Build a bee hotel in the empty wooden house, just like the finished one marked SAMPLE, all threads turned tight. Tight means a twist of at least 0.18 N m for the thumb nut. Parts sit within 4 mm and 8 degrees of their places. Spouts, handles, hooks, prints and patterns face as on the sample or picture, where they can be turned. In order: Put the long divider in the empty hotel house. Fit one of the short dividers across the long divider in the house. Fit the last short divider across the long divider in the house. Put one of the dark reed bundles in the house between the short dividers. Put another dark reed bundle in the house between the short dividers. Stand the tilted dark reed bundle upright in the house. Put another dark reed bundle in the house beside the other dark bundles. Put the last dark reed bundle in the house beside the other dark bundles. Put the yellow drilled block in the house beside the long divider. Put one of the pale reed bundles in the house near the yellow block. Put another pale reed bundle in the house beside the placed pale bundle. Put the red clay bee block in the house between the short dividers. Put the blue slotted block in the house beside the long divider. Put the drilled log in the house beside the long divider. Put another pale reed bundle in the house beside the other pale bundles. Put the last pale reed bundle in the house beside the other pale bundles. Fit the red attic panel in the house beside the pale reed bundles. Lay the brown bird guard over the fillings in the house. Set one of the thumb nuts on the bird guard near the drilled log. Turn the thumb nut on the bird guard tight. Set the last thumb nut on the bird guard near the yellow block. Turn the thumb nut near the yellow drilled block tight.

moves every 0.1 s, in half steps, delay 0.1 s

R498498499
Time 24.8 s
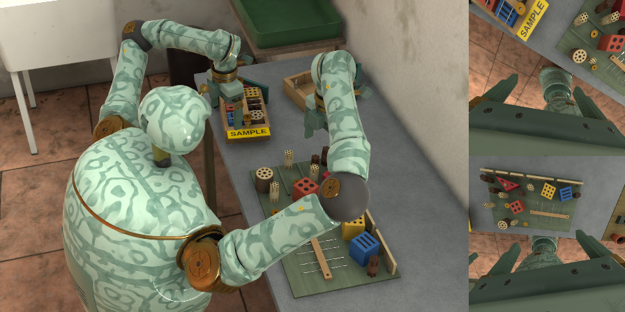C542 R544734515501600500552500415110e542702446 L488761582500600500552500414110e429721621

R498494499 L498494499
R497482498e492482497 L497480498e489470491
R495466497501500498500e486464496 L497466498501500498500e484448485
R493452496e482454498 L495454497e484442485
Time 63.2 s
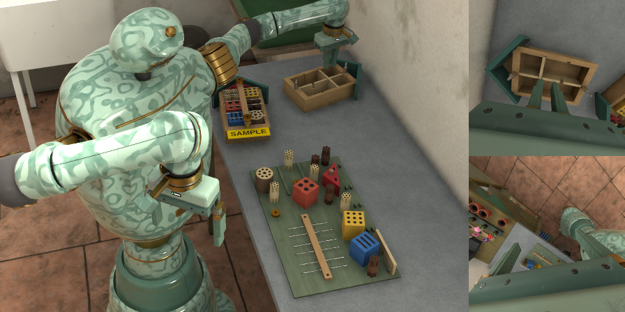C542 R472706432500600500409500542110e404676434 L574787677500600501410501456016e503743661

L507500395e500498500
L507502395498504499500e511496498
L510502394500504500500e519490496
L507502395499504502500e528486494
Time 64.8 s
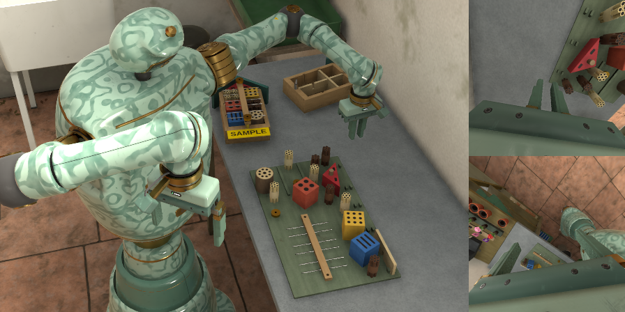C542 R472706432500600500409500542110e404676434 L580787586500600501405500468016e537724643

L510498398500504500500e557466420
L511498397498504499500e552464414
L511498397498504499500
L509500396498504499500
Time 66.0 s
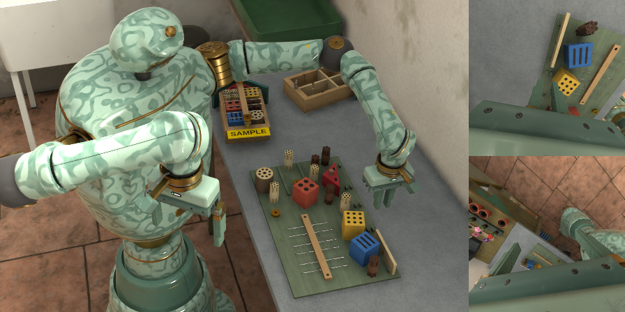C542 R472706432500600500409500542110e404676434 L586788517499600501403499477016e558715582

L509516417
L507526435498502499500
L506534454
L505534477
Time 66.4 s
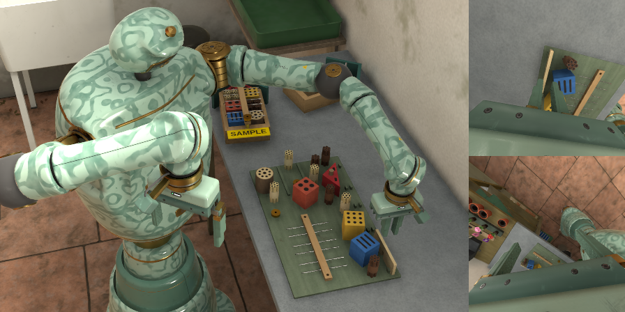C542 R472706432500600500409500542110e404676434 L587792499499600501402499480016e554721561

L504528493e493512486
L503516499
hold
hold
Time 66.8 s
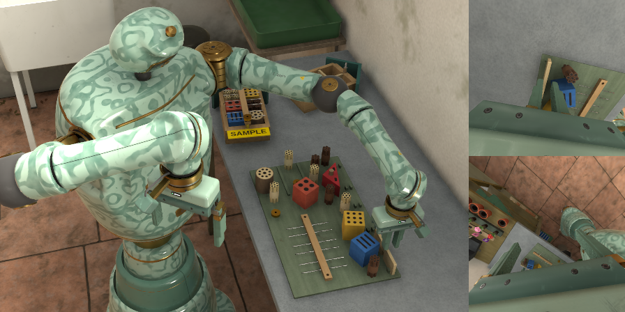C542 R472706432500600500409500542110e404676434 L587798495499600500402499480016e552725556

hold
hold
L501508503
L501518503
L499528502
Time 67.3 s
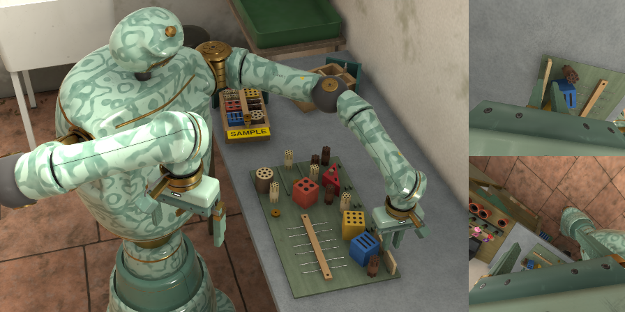C542 R472706432500600500409500542110e404676434 L588799496500600500402500480016e552725556

L499534502498500499500
L499536502
L501532503
L500526500
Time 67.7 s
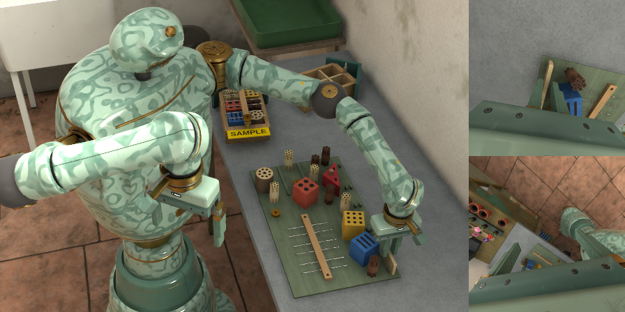C542 R472706432500600500409500542110e404676434 L588806496500600500402500480016e552730555

L500520500
hold
L499502502
hold
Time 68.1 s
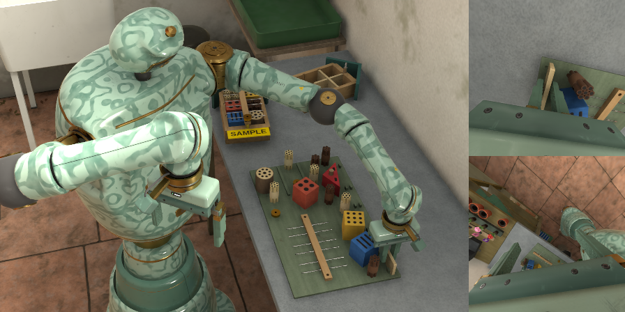C542 R472706432500600500409500542110e404676434 L588811496500600500402500480016e551733554

L500498500500500500484
hold
hold
hold
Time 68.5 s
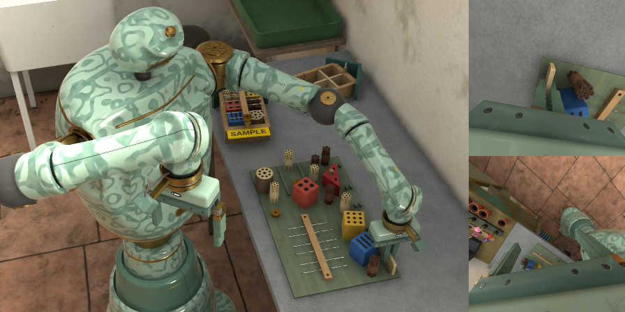C542 R472706432500600500409500542110e404676434 L588811496500600500402500480006e551733554

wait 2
L499492502
L499484502
L500478500
L498478499
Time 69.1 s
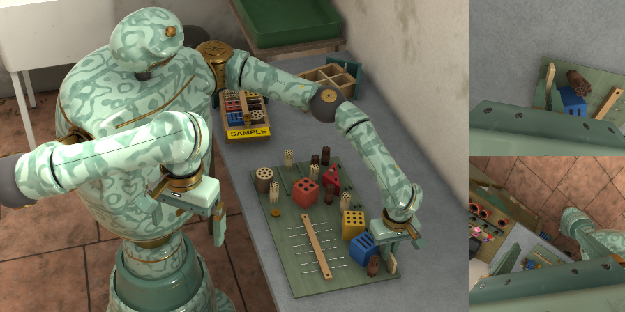C542 R472706432500600500409500542110e404676434 L588809496500600499402500480006e551732555

L497486501
hold
hold
L500486500
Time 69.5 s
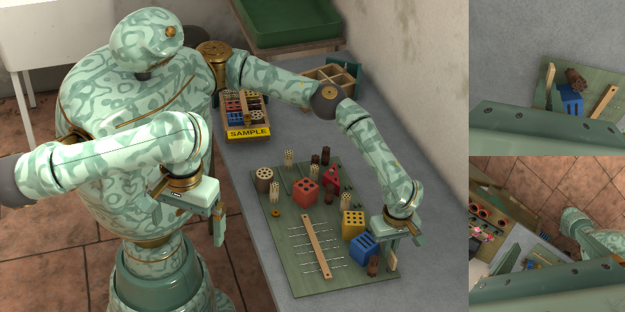C542 R472706432500600500409500542110e404676434 L588806496500600500402500480006e552730556

L500470500
L500450500
L498434503e507456512
L497420512e509442523
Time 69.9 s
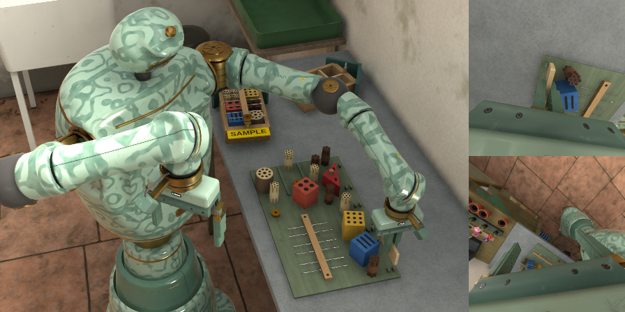C542 R472706432500600500409500542110e404676434 L588798496500600499402500480006e552727557

L495416526
L492432555502498501500
L488452583502496501500
L484474600501496503500
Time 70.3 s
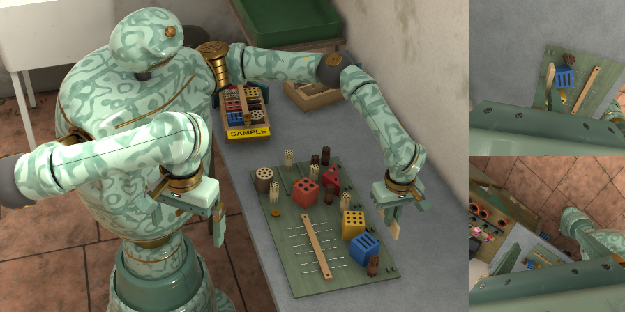C542 R472706432500600500409500542110e404676434 L587783504501600500402501479006e555715566

L484490604501496503500
L484498604502496501500
L484498604502494501500
L484500604
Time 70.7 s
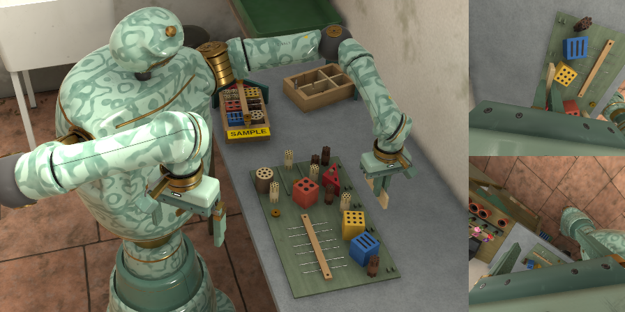C542 R472706432500600500409500542110e404676434 L583780526501600500403500476006e558710590

L484500607502496501500
L483500606500496500500
L484502604502496501500
L484502604502494501500
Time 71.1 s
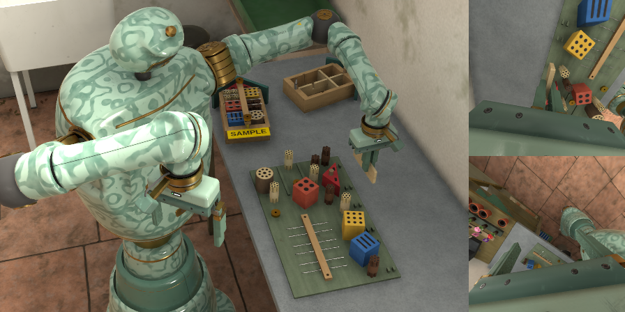C542 R472706432500600500409500542110e404676434 L580780549501600499404501473006e554712614

L485500605
L485500605502496501500
L485500605502494501500
L484500604
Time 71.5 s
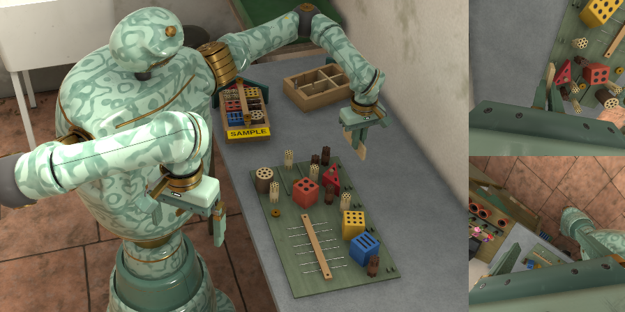C542 R472706432500600500409500542110e404676434 L577780572501600499405500469006e544718634

L484500604502496501500
L485500605502496501500e430552559
L485500605502496501500e427558552
L484502604502494501500e428550544
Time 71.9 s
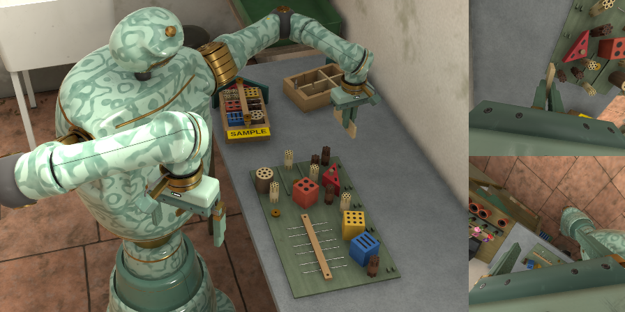C542 R472706432500600500409500542110e404676434 L574780595500600499406500467006e530729650

L485502605e427542538
L485500605503496499500e432534530
L485500605503494499500e437530523
L484500607502494501500e439524520
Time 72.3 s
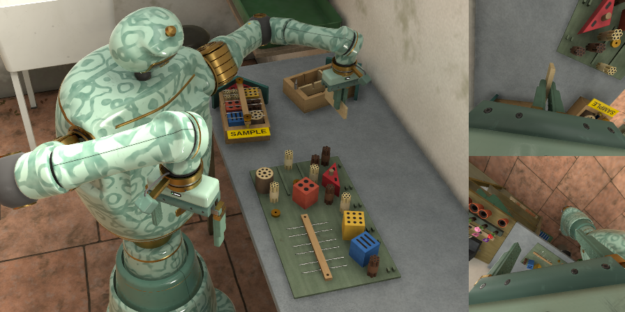C542 R472706432500600500409500542110e404676434 L571780617501600499407500463006e514739658

L484500607502496501500e445524514
L484500607503496499500e450522510
L484498607503496499500e457518507
L484500607502494501500
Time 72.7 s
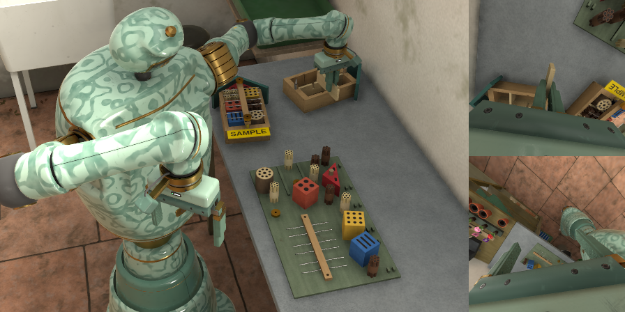C542 R472706432500600500409500542110e404676434 L568780640501600499408501460006e502745661

L484502607502494501500e470502506
L485508605503496499500e475500505
L485516598503496499500e485518497
L488526580502496501500e492522494
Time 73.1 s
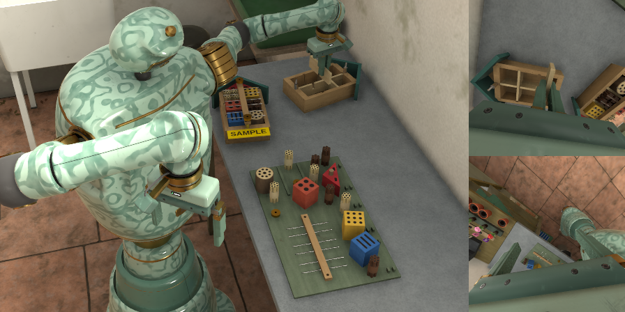C542 R472706432500600500409500542110e404676434 L565781662501600499410500457006e495746662

L490536558502496501500e491514496
L493546539e492518494
L495552526e493532488
L498544513
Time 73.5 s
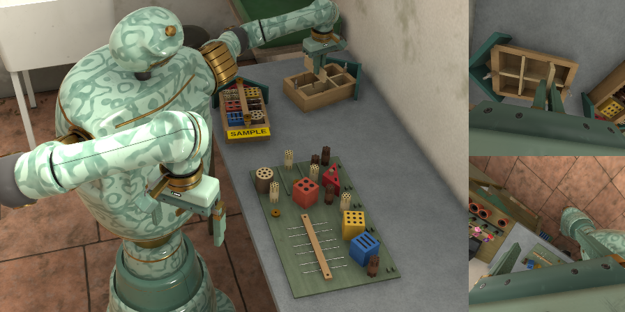C542 R472706432500600500409500542110e404676434 L563790674500600500411500455006e494750661

L499530504
L499516502
hold
hold
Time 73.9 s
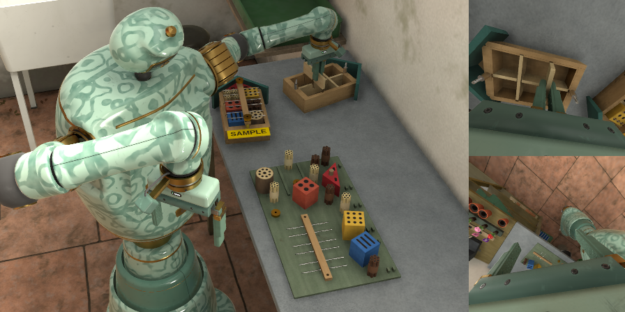C542 R472706432500600500409500542110e404676434 L563796675500600500411500455006e493755659

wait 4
L499502502
L499506502499500497500
L499508502
L499508502
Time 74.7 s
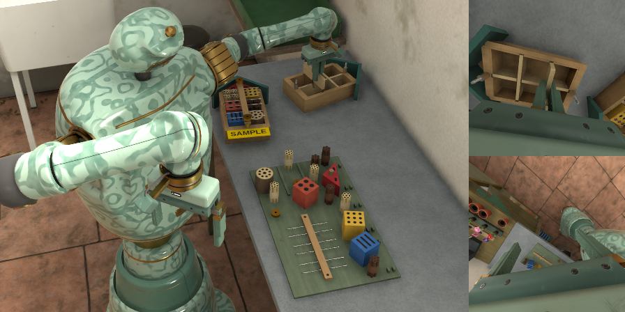C542 R472706432500600500409500542110e404676434 L563797675501600500411501455006e493756659

L500508500
L498508499
L498508499
L500508500
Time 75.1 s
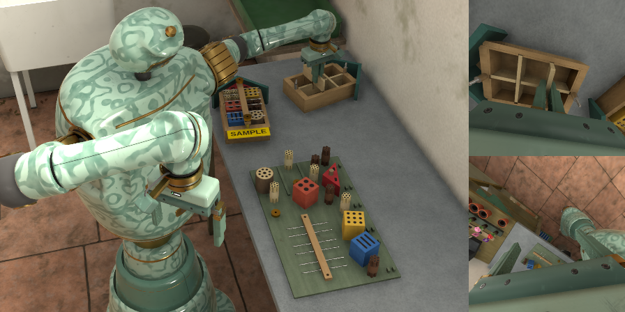C542 R472706432500600500409500542110e404676434 L563799675501600500411501455006e493757658

L500506500
hold
hold
hold
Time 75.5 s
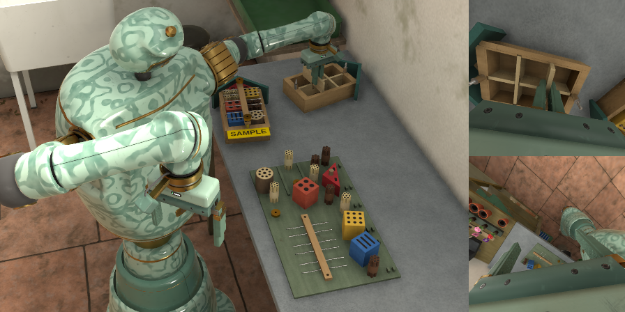C542 R472706432500600500409500542110e404676434 L563800675501600500411501455006e493758658

L499506502e503510495
L499512502
L500516500
L500522500
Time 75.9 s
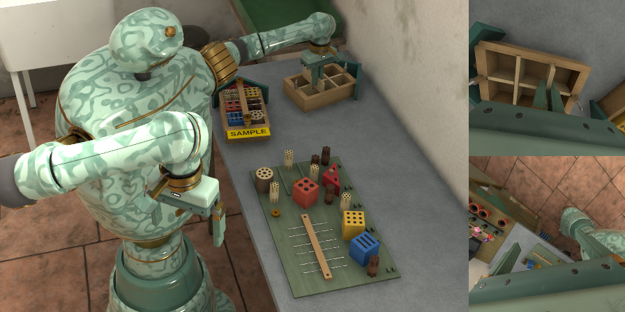C542 R472706432500600500409500542110e404676434 L563801675502600500411501455006e493759657

L500526500
L500526500
L499526502
L499528502
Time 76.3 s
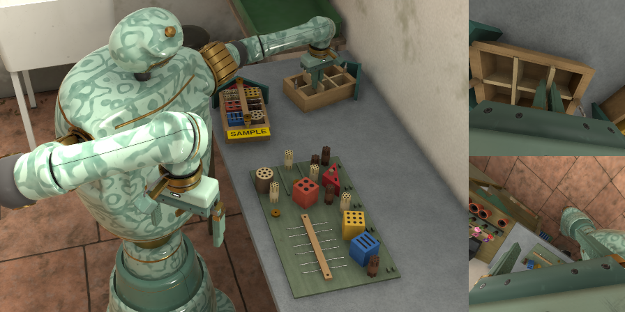C542 R472706432500600500409500542110e404676434 L563804675501600501411502455006e493760657

L499530502e502518489
L500530500e501520488
L500528500e501516491
L497526501497500501500e500512493
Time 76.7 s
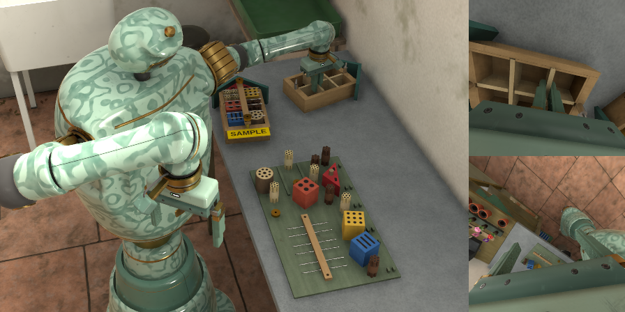C542 R472706432500600500409500542110e404676434 L563808675501600501411502455006e493763655

L497520501
hold
hold
L502500501500500500500
hold
